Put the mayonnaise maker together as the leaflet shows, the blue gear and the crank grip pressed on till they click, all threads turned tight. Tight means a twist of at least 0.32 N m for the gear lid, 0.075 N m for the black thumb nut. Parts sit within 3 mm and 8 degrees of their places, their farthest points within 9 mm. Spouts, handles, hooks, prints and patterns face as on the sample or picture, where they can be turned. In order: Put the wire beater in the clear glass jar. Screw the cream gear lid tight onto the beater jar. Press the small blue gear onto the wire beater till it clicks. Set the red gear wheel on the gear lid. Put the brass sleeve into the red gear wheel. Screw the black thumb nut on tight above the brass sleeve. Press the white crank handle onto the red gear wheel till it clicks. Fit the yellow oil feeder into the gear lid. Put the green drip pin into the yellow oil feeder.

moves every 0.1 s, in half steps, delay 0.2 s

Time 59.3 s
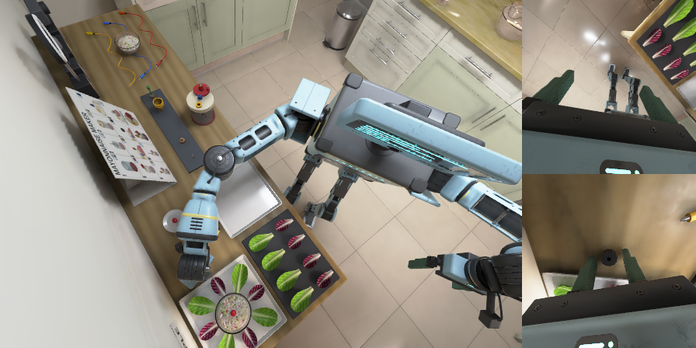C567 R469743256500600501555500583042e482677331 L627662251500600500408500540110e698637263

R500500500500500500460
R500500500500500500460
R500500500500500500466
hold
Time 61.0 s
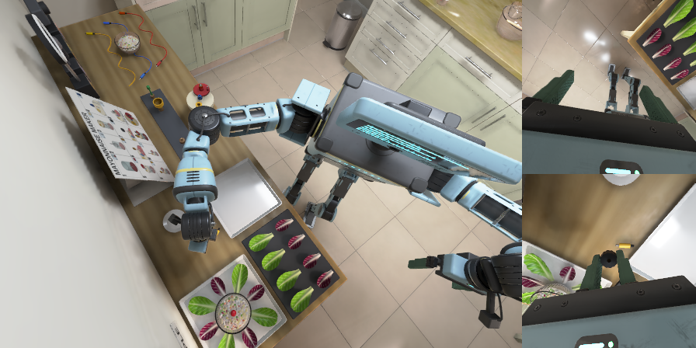C567 R473719283499600500511500599025e470666358 L627662251500600500408500540110e698637263

R504500539500482500500
R501506515
R501504504
hold
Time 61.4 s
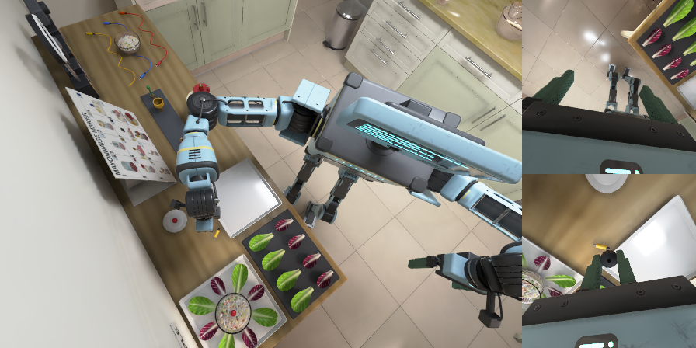C567 R474716295500600500493500600025e467666371 L627662251500600500408500540110e698637263

hold
B500500499
B499497493
B498491480
R497500501 B497484466
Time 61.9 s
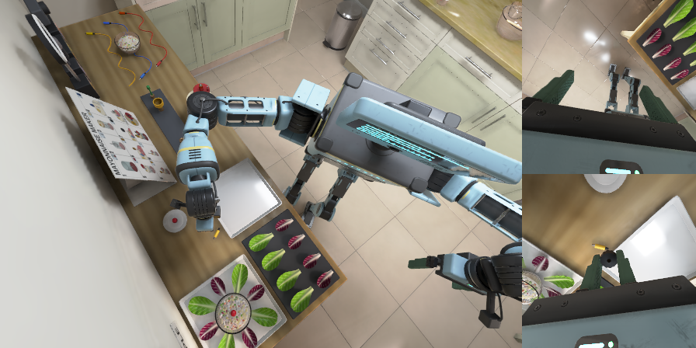C567 R474716295500600500493500600025e467667372 L627662251500600500408500540110e698637263

B496477453
B495472442
B494469435
B493468431
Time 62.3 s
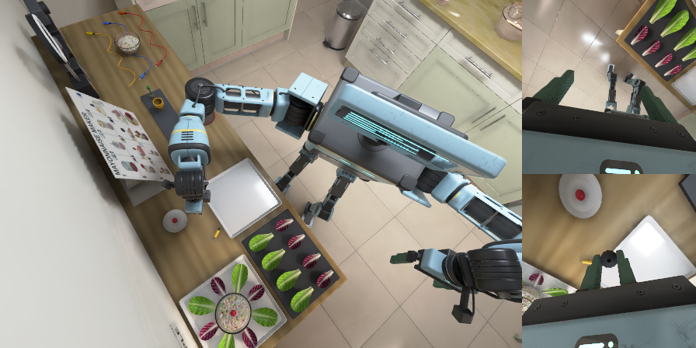C567 R463716312499600500502500600025e463667389 L611662254500600500413500549110e682637259

B493467429
B493468430
B494469434
B495473442
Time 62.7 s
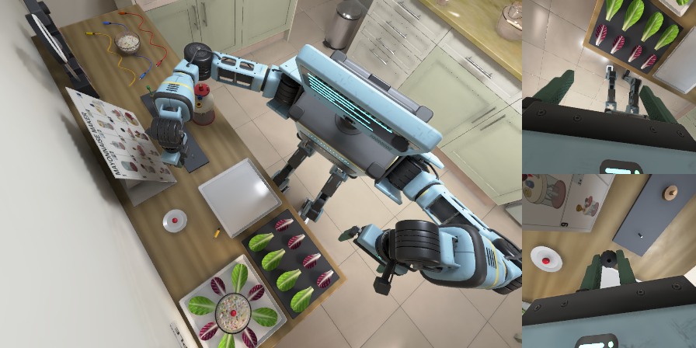C567 R442716354500600500523500597025e458667429 L575662266500600500425500566110e646637256

B496477452
B497483464
B498490477
B499496490
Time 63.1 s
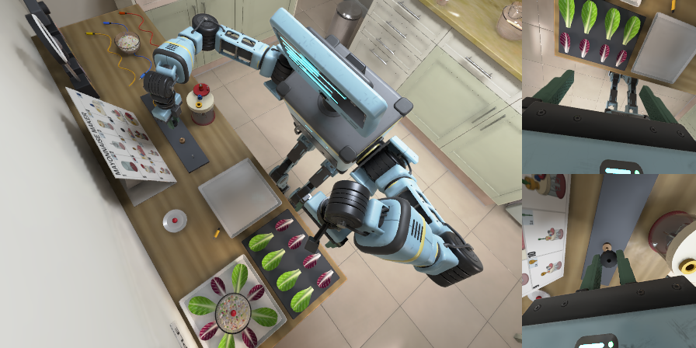C567 R432716393500600500540500592025e462667464 L547662283500600499438500578110e615637260

hold
hold
hold
hold
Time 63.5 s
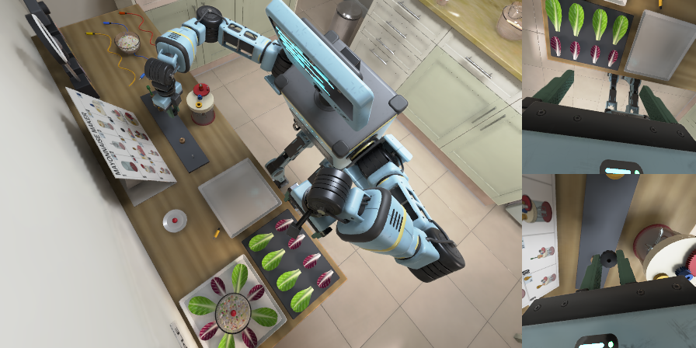C567 R431716402500600500544500590025e464667472 L541662287500600500441500581110e608637262

hold
hold
hold
R503488503500494500500
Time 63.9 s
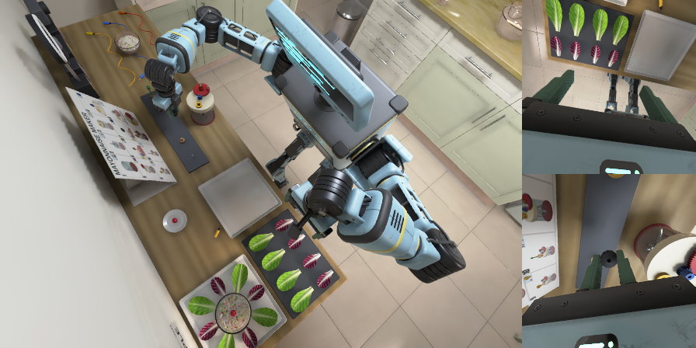C567 R431716402500600500544500590025e463667472 L541662287500600500441500581110e608637261

R508474509500488500500
R521460526500480500500
R535454546501470498500
R545452560501464498500
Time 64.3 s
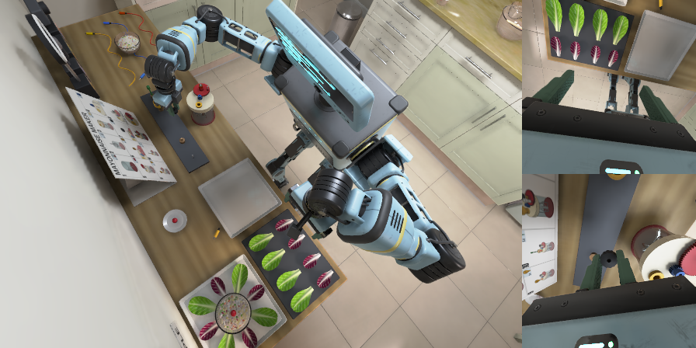C567 R432712403500600500538500592025e464666472 L541662287500600500441500581110e608637261

R551460568503462499500
R556466572502462501500
R556474572501462498500
R556482572501462498500
